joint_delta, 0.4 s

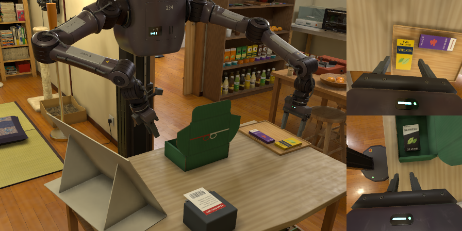R joints 45 67 -68 114 -61 -4 38, 379 -183 891, 1 43 -90, 100 -2 0, 30. L joints 75 39 -102 39 -67 17 1, 575 401 841, 0 -15 -99, -100 4 0, 78. Torso joints 799. Base. Camera 1417 -823 1494, -75 53 -40, 56 83 3

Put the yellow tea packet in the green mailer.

L457447481409536535480500 B500500500
